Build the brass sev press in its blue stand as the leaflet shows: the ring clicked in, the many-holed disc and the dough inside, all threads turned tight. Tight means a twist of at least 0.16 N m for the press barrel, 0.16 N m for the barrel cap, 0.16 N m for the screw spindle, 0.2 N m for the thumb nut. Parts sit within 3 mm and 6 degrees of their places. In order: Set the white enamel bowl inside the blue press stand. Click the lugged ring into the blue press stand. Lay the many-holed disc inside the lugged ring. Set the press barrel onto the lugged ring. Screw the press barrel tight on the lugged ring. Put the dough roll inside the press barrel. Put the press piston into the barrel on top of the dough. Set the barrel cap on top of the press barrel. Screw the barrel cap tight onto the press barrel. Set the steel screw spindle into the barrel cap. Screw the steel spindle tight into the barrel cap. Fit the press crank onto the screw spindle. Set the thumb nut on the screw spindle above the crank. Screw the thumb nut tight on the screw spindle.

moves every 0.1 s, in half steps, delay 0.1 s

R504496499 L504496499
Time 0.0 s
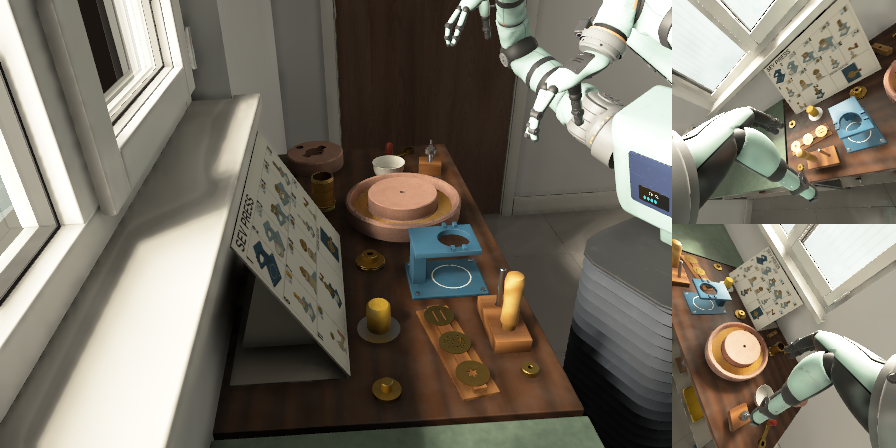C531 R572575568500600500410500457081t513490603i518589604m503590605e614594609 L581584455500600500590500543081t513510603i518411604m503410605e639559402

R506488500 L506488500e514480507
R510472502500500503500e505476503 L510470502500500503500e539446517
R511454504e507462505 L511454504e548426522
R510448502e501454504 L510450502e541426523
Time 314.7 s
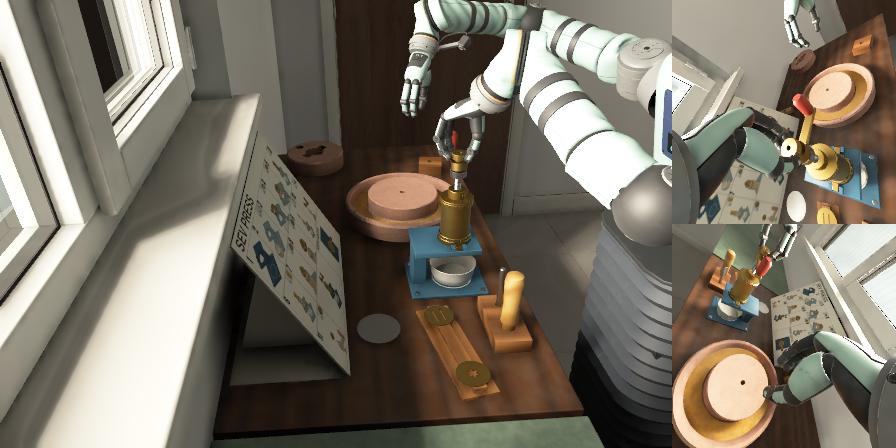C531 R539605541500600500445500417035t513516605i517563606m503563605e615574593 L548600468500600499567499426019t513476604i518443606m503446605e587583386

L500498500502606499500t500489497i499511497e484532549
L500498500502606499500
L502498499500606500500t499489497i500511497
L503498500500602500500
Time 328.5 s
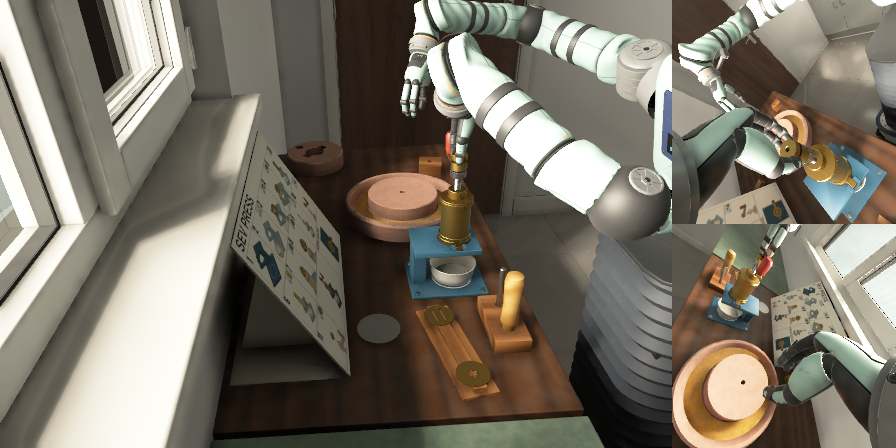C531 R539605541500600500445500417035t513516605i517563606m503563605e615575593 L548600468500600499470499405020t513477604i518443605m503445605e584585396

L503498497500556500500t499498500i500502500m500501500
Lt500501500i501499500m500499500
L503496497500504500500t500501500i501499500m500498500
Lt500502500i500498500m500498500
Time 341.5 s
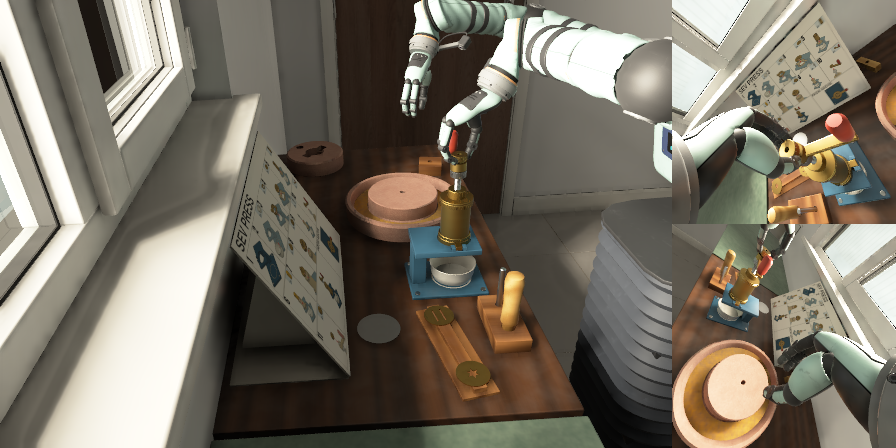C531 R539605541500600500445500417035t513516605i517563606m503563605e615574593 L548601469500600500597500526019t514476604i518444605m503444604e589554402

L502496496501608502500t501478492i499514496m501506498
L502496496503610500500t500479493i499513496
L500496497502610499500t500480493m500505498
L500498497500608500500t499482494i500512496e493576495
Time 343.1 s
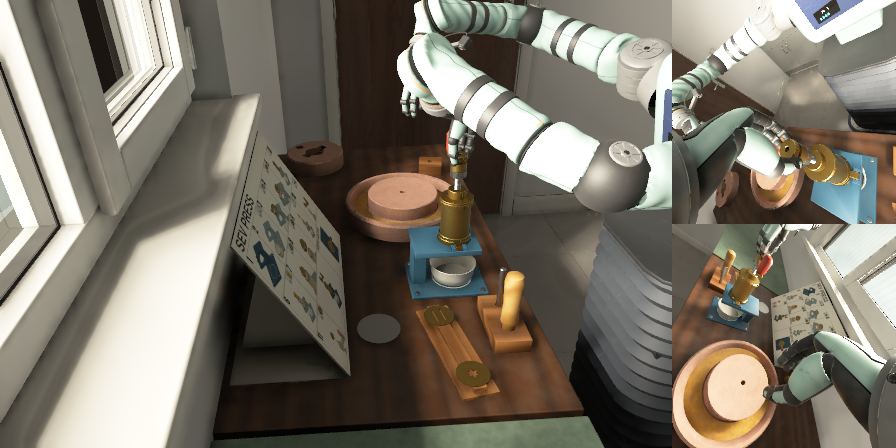C531 R539605541500600500445500417035t513516605i517563606m503563605e615574593 L548601468500600500440500420024t514478604i518441605m503442605e582582407

Lt500502500i500498500m500498500
Lt500503500i500499500
Li500501500
Li500501500
hold
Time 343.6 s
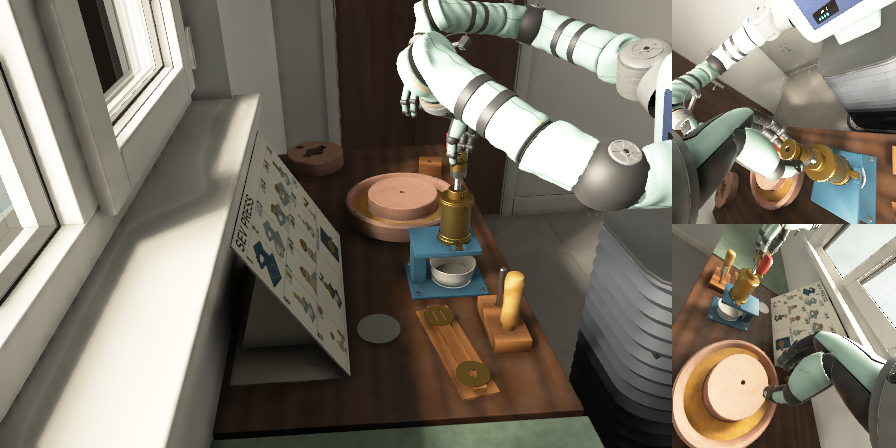C531 R539605541500600500445500417035t513516605i517563606m503563605e615574593 L548601469500600499440499420030t513482604i518439605m503439605e582581407

hold
L503498497500472500500
L503498497500440500500
L505496496501416502500
L505496496501402502500
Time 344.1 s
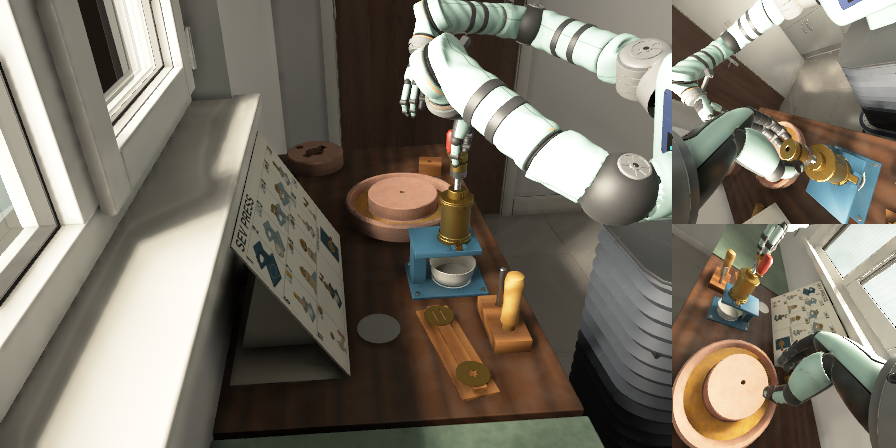C531 R539605541500600500445500417035t513516605i517563606m503563605e615574593 L548601469500600498466499406030t513482604i518439605m503439605e583583401

L503496497503394500500e519504436
L502496499503392500500
L503496500501392502500
L504496499501392502500
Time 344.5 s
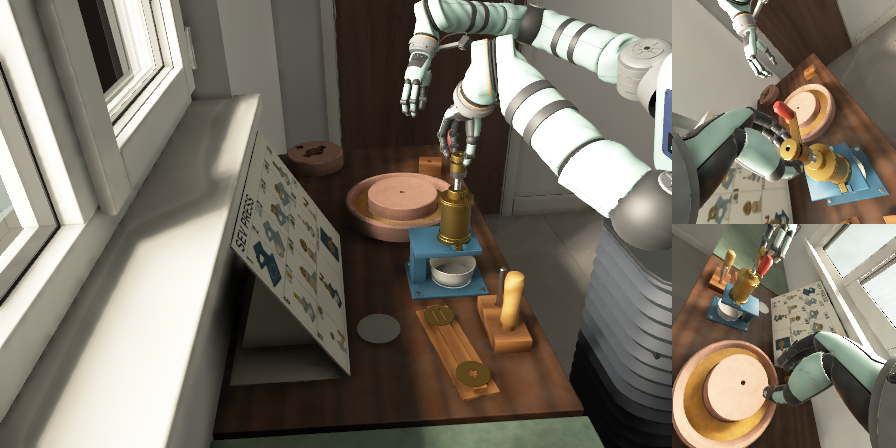C531 R539605541500600500445500417035t513516605i517563606m503563605e615574593 L548601468500600499543499410030t513482604i518439605m503439605e587583387

L504496499501394502500
L502496499501392502500e499434533
L502496499501392502500
L503496500500392500500
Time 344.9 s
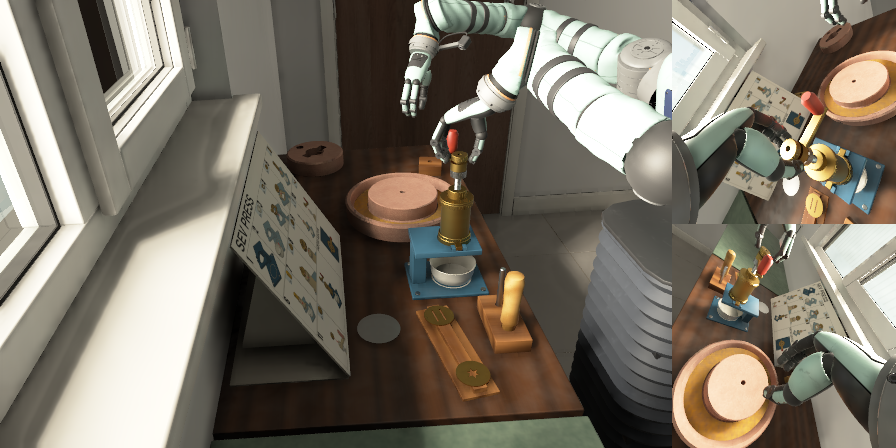C531 R539605541500600500445500417035t513516605i517563606m503563605e615574593 L548601468500600500595500470030t513482604i518439605m503439605e588569388

L503496500500392500500
L503496500498392501500t500498500i500502500m501502500
L503494497498398501500t500496500i500505500m501504500
L503494497498410501500m500504500
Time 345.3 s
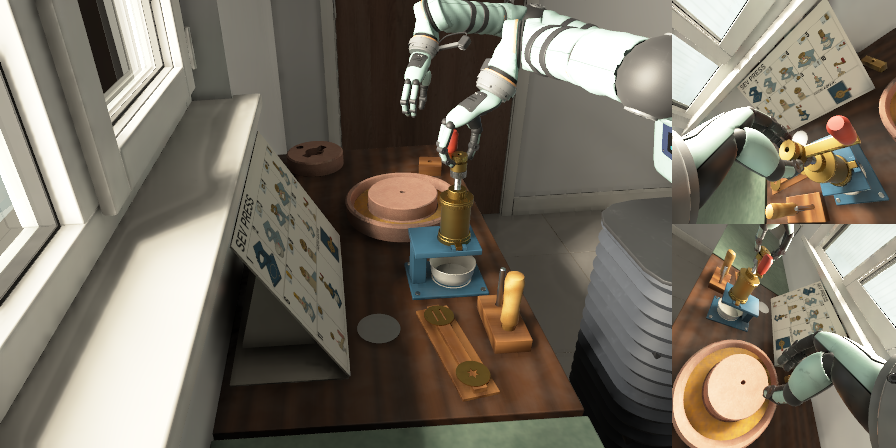C531 R539605541500600500445500417035t513516605i517563606m503563605e615574593 L548601469500600500588500548029t513481604i518440605m503440605e590551405

L503494497498444501500t500496500i500504500m500504500
L502494499500480500500t500493499i499504499m500501500
Lt502478493i499513496m500505498
L503498497500500500500t504467485i499521491m500509496
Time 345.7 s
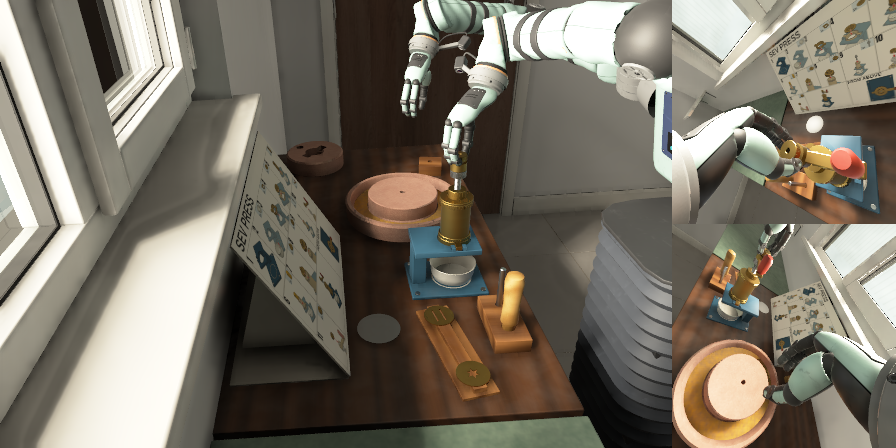C531 R539605542500600500445500417035t513516605i517563606m503563605e615574593 L548601469500600500567500575022t512479604i518444605m504444605e594543418

L503504497t504470487i499519493m500508497
L503508497t505471489i499519493m500508498
L502510496t504475490i499517494m501507498
L500514497t504478492i499515495m501506498
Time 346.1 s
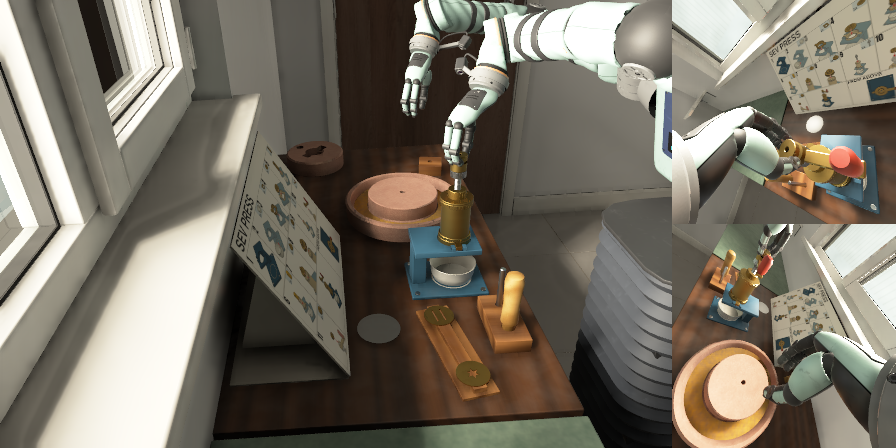C531 R540605542500600500445500417035t513516605i517563606m503563605e615574593 L548601469499600500566501575019t512477604i518445605m503446604e594544419

Lt503482494i499512496m501503499
Lt503487497i499509498m500502500
L502498499t503494499i499504499m500499501
L502492499499506498500t503492498i499505499
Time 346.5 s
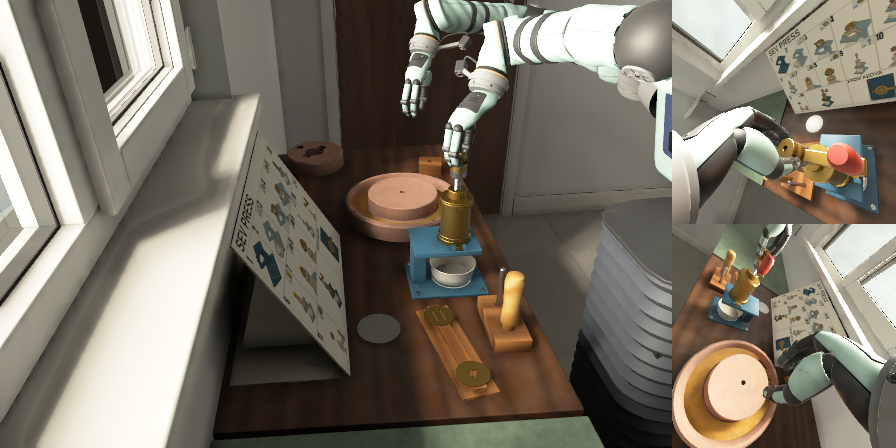C531 R540605541500600500445500417035t513516605i517563606m503563605e615575593 L548602469499600500566501575019t512477604i518445605m504446604e593544419

L500490497499528498500
L503490497502556499500m500501499e483530441
L503492497502582499500t502489497i500507498m500502499e476554415
L503492497500600500500t501487497i500509498e476576402
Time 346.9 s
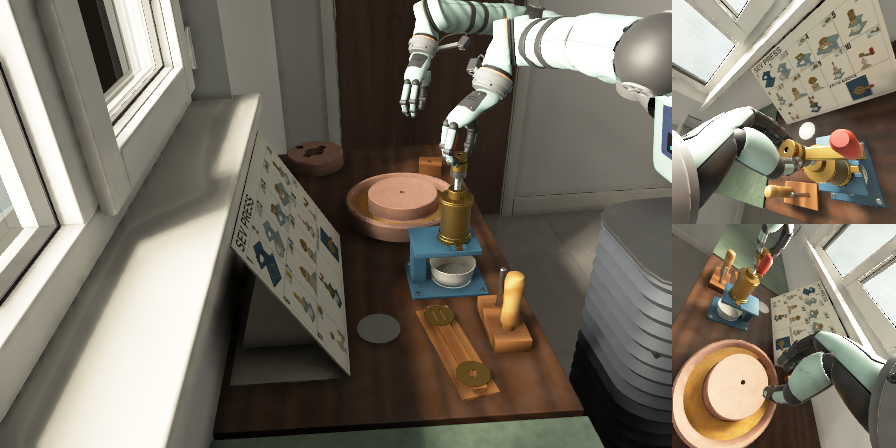C531 R539605542500600500445500417035t513516605i517563606m503563605e615574593 L548601469501600500586500552021t514478604i518444605m503445605e592546412

L503494497501606502500t500484496i499511497m500503499
L503494497503608500500t500483495
L503494497502610499500t500485496
L502494496502608499500t499487496i500509497
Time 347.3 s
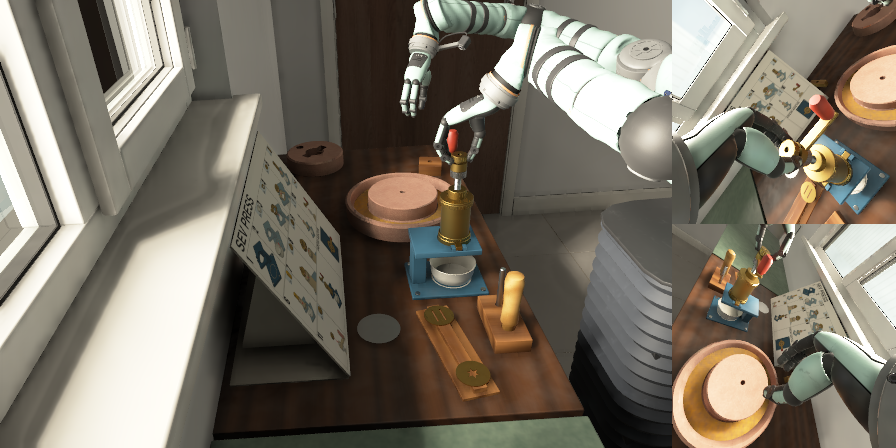C531 R539605541500600500445500417035t513516605i517563606m503563605e615575593 L548601469501600499597499475020t515477604i517444606m503445605e588564392

L502494496503608500500t499489497
L502494496503610500500t498490497i500508497m500502499
L502494496503608500500t498491498i500508498
L500494497502608499500e483546541
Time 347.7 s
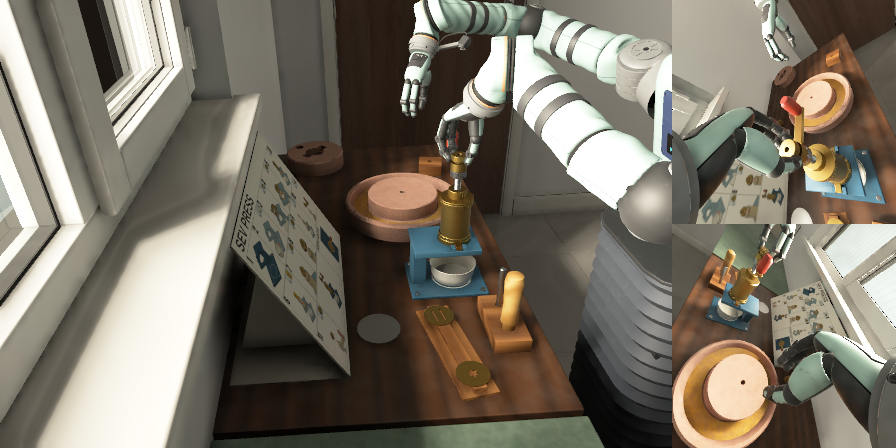C531 R539605541500600500445500417035t513516605i517563606m503563605e615575593 L548601469500600499548499412020t515477604i518444605m503445605e587579385

L502494499502608499500t498490497i499510497
L503496497502608499500i499511497m501503499
L503494497500604500500t498490497
L502494499500592500500t499493498i500508498m501503499
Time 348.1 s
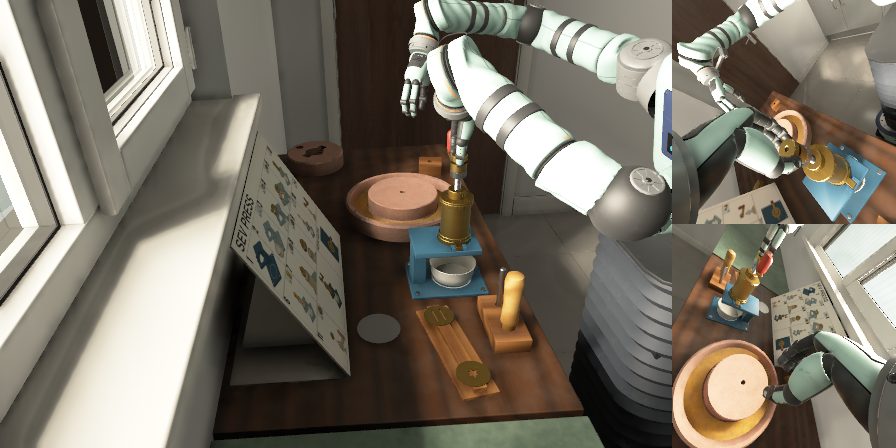C531 R539605541500600500445500417035t513516605i517563606m503563605e615574593 L548601468500600499470499404020t514476604i518443605m503444605e584585395

L502494499503558500500t500498500i500503500m500501500
Lt501500500i500499500m499500500
Lt500501500i500499500m499499500
Lt500502500i500498500m500498500
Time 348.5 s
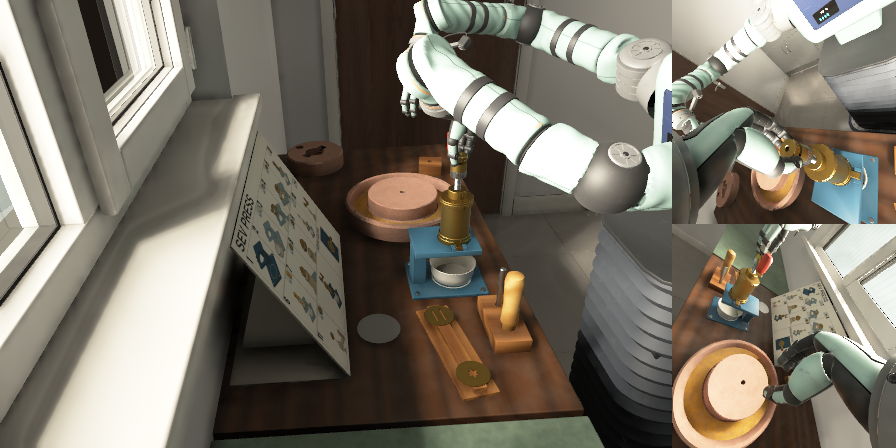C531 R539605541500600500445500417035t513516605i517563606m503563605e615574593 L547601468500600501440500420022t514477604i518441606m503444605e582582406

Lt500503500i500498500m500497500
L504498499t500504500i499497500m500496500
Lm500498500
Lt499502500i500499500m500499500
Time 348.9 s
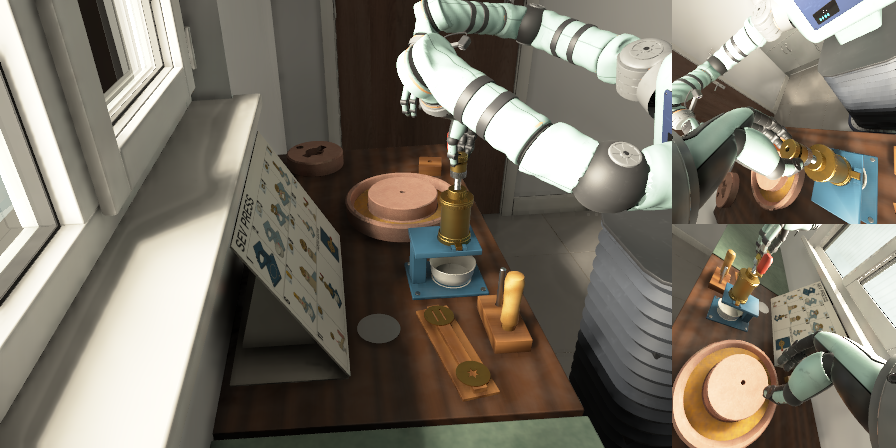C531 R539605541500600500445500417035t513516605i517563606m503563605e615574593 L548601469500600500440500420029t514480604i518439606m503440605e582582406

Li500501499
Lt499501500
Lm501499500
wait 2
L503496497498472501500
L503496497498442501500
L503496495500416500500
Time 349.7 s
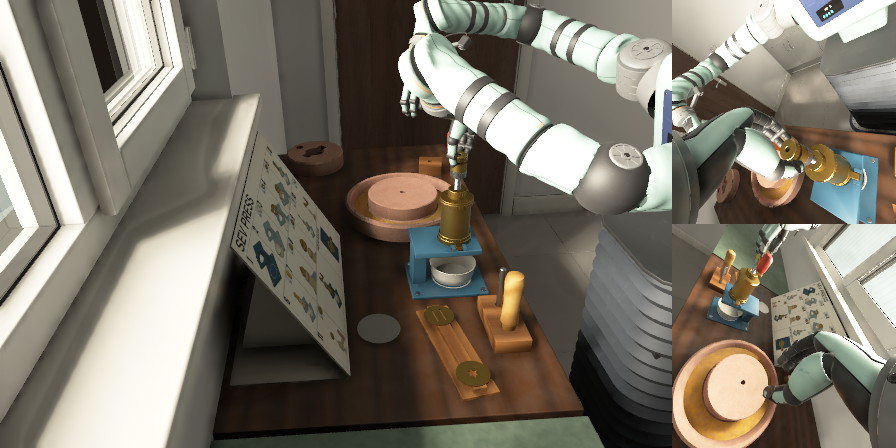C531 R539605542500600500445500417035t513516605i517563606m503563605e615574593 L548601469500600499447499416031t513482604i518439605m504439605e582583404

L503496497502400499500
L503498497503394500500
L503498497501392502500
L503496500501392502500e515466466
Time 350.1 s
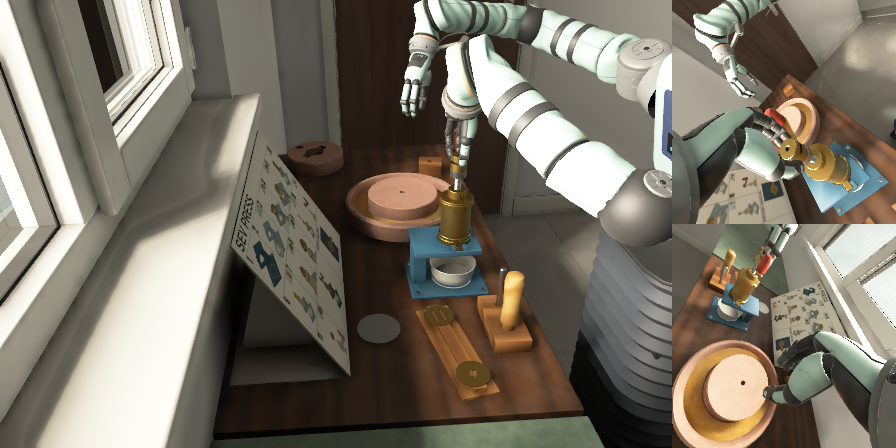C531 R539605541500600500445500417035t513516605i517563606m503563605e615574593 L548601468500600499514499401031t513482604i518439605m504439605e586584389

L503496500501392502500
L503496500501392502500
L504496499501394502500
L503496497501394502500
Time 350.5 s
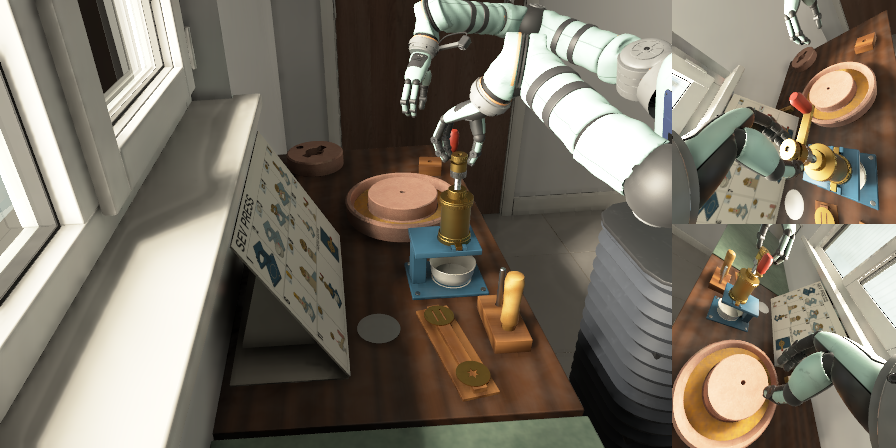C531 R539605541500600500445500417035t513516605i517563606m503563605e615575593 L548601469501600499582499443031t513482604i518439605m504439605e588572386

L502496499498392501500
L502494499498392501500
L502494499498392501500t500497500i500502500m500503500
L502494499498396501500t500495500i500504500m500505500
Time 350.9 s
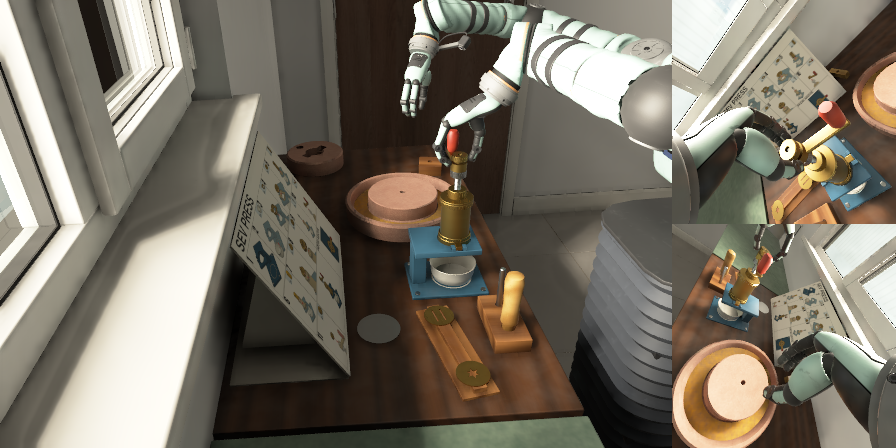C531 R539605541500600500445500417035t513516605i517563606m503563605e615575593 L548601469501600500598499520031t513482604i518439605m504439605e589554400

L503494497498408501500m500505500
L503494497498444501500t500501500i500504500m500505500
Li500504500m500504500
Lt501499500i500500501m500501500
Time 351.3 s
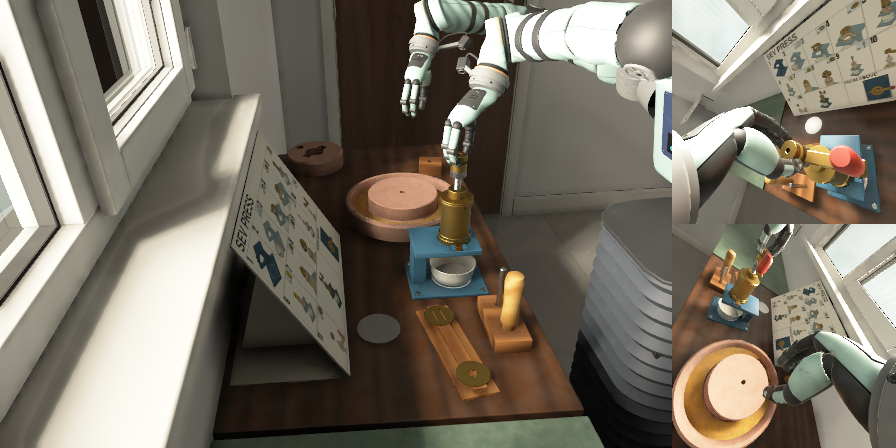C531 R539605542500600500445500417035t513516605i517563606m503563605e615575593 L548601469499600500567500574024t512480605i518443605m504444605e594543418

L503498497500504500500t502482496i500508498m500505498
L504496499500528500500t503467488i499517493m500509496e487522469
L504496499500556500500t504461481i499523489m500512494
L503498497502582499500t503467484i499521490
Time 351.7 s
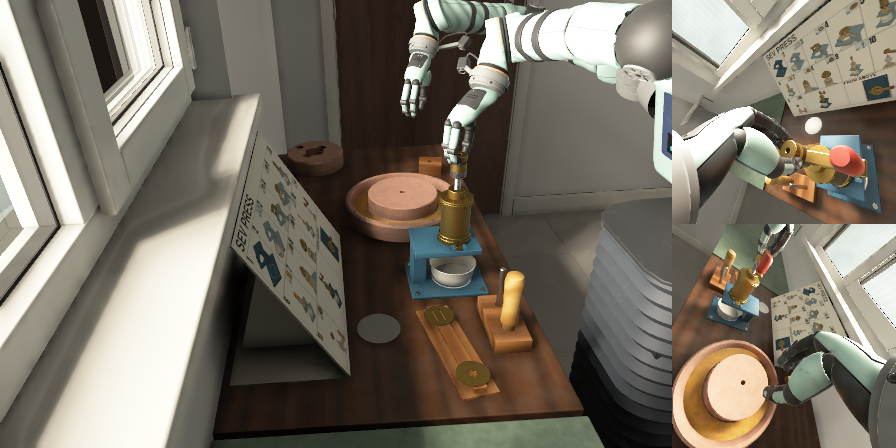C531 R539605542500600500445500417035t513516605i517563606m503563605e615575593 L548601469500600500573500568020t513478604i518445605m504446605e593545416

L502498496502600499500t503469486i499521491m501512495
L502496496500606500500t502472488i499519493m501511496
L502496496500608500500t501474490i500517494m501510496
L503498497502608499500t500477491i500515495m501509497
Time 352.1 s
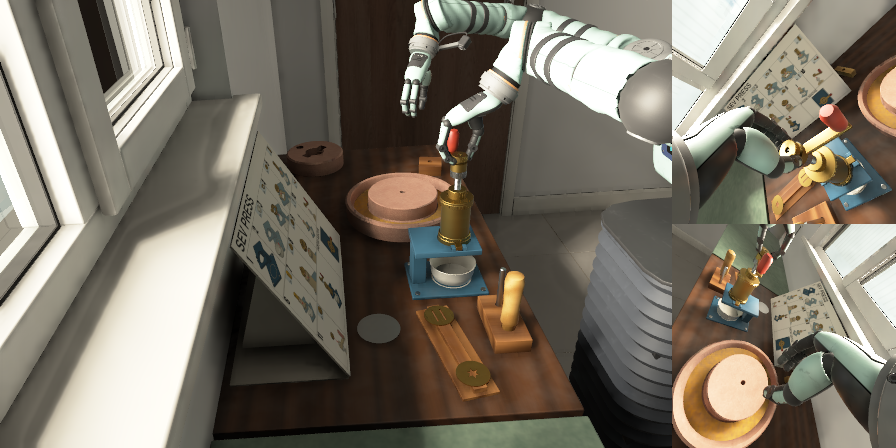C531 R539605541500600500445500417035t513516605i517563606m503563605e615575593 L548601469500600499600500505019t515477604i517445605m503447605e589558397

L503498497502608499500t499480493i500513496m501508497
L502496496503610500500t499482495i500511497m500506498
L502498496503610500500t498484495i499511497e492578494
L502498496502608499500t498485496
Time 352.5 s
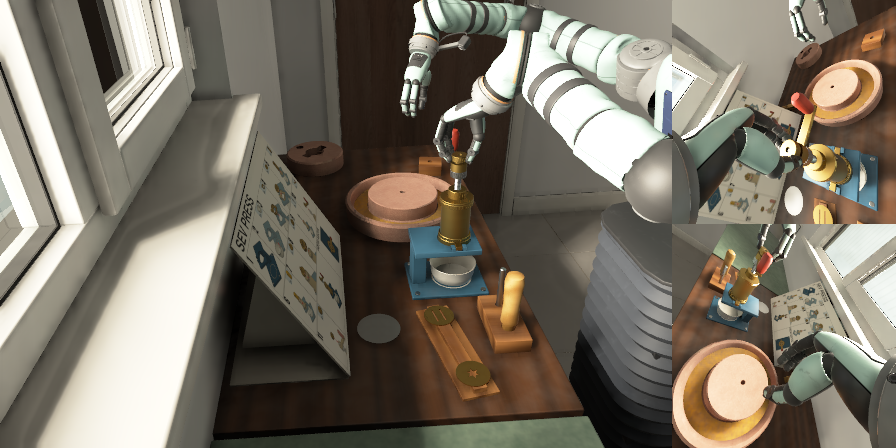C531 R539605541500600500445500417035t513516605i517563606m503563605e615575593 L548601469500600499572499431019t514477604i519445605m504446605e588575385

L502498499502608499500t498486496i499510497
L502498499502608499500t498487496i500511497
L502498496502608499500t498485496
L503498497502604499500t498485495i499512496
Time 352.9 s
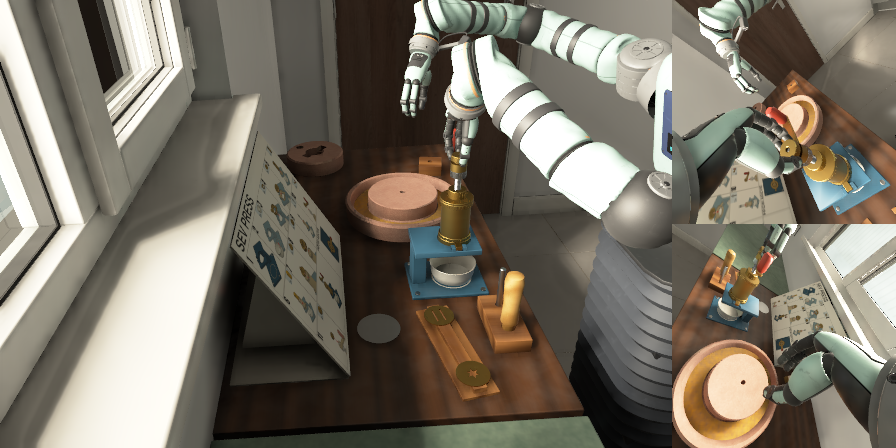C531 R539605542500600500445500417035t513516605i517563606m503563605e615575593 L548601469500600499499499400020t514477605i518444605m503446605e585585391

L503496497500592500500t499484495i499514495m501507497
L503496497500554500500
L505496496498518501500t498489497i500511497m501505498
Lt497485495i500513496m501505498
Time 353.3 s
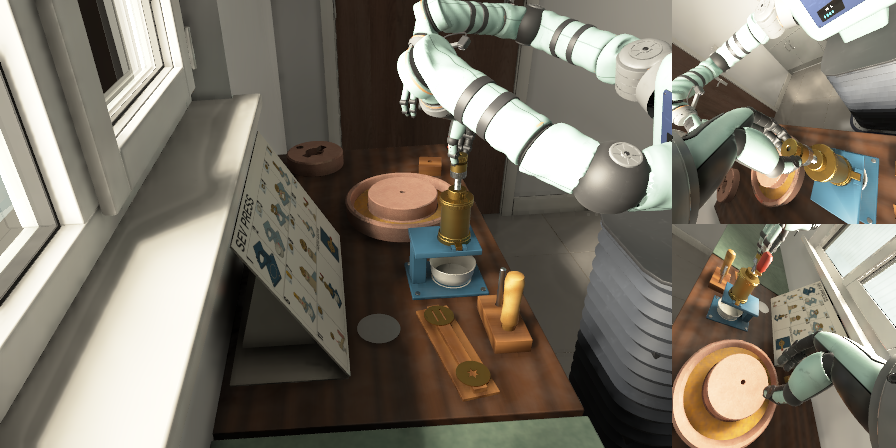C531 R539605542500600500445500417035t513516605i517563606m503563605e615574593 L547601469500600500441500419019t514476604i517443605m503447605e582582406

L505496496500500500500t497482494i500515495m501506497
Lt498480493i500517495m501507497
Lt498485495i500513496m500506498
Lt499495499i499504499m500502500
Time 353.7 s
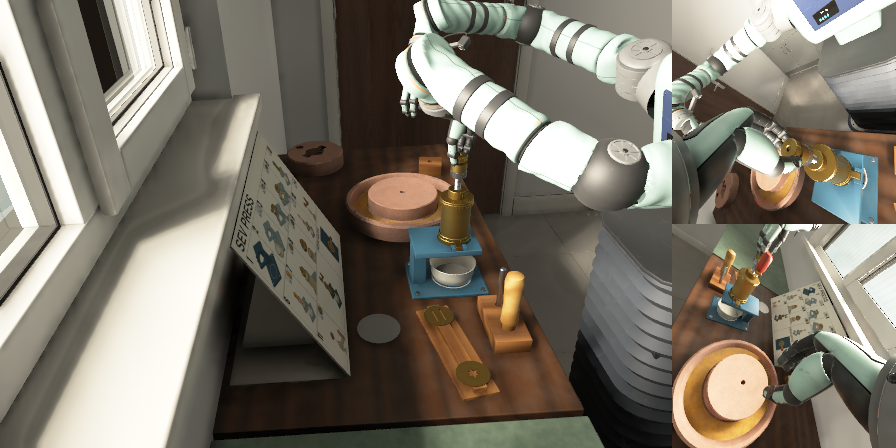C531 R539605541500600500445500417035t513516605i517563606m503563605e615574593 L547601469500600500439500420019t514476604i518443605m503447605e582581406

Lt500501500i499499500m500499500
L505498496t500501500i500498500m500498500
L505498496t500502500i500498500m500498500
Lt500502500i500498500m500498500
Lt500505500i500495500m500494500
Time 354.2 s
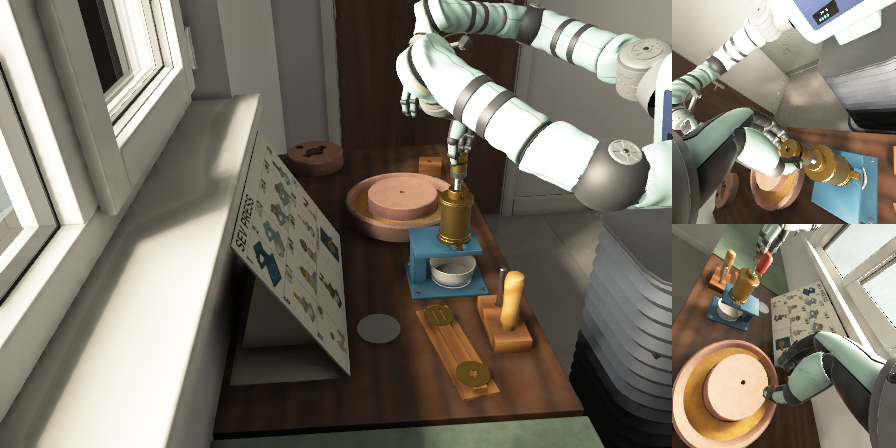C531 R539605541500600500445500417035t513516605i517563606m503563605e615574593 L548601469500600500439500420024t514478605i518441606m503444606e582581406

Lt499505500i500496500m500493499
Li500499500
Lm500498500
hold
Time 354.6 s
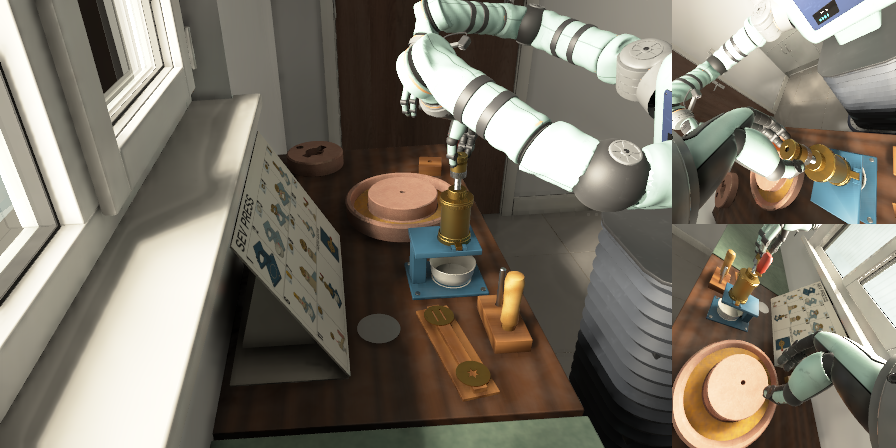C531 R539605541500600500445500417035t513516605i517563606m503563605e615575593 L548601469500600500440500420034t514483605i517437606m503437605e582581406

hold
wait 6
L503496497500472500500t499499500i500501500m501502500
L503496497500442500500
L503496495501418502500
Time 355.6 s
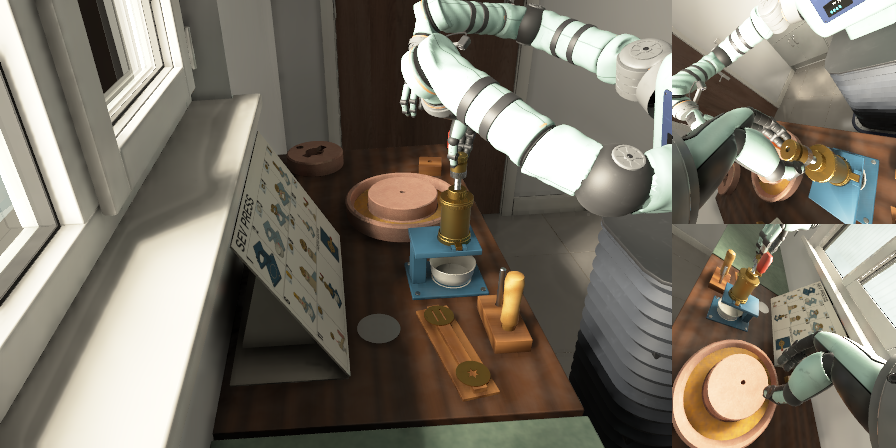C531 R539605542500600500445500417035t513516605i517563606m503563605e615575593 L548601469500600499452500412033t513483605i517438606m503438605e582582404

L503498495501402502500
L503498497501400502500e518502439
L503496500501412502500t500497500i500504500m500503500
L503496500503446500500t500495500i500506500m500505500
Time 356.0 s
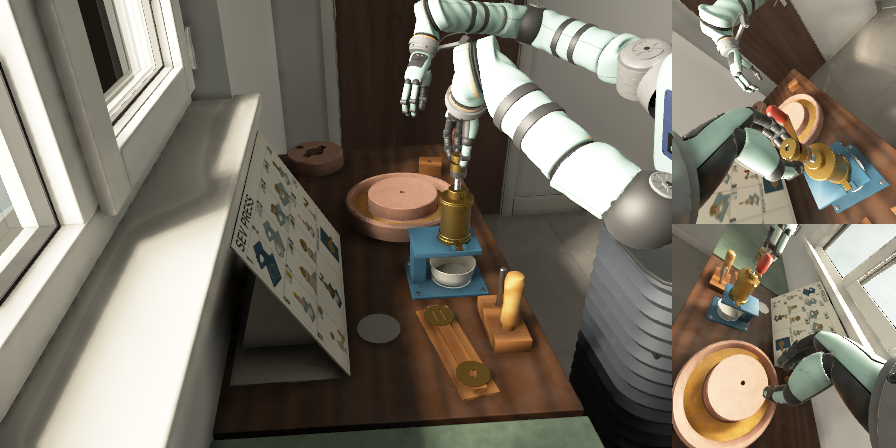C531 R539605541500600500445500417035t513516605i517563606m503563605e615574593 L548601468500600499520499402031t512483605i517439606m504439605e586584389

Lt500495500i500506500
L502498499500496500500t500495500i500501500m500505500
L502498496500500500500t500499500i500502500m499500500
Lt501485495i500512496m500504498
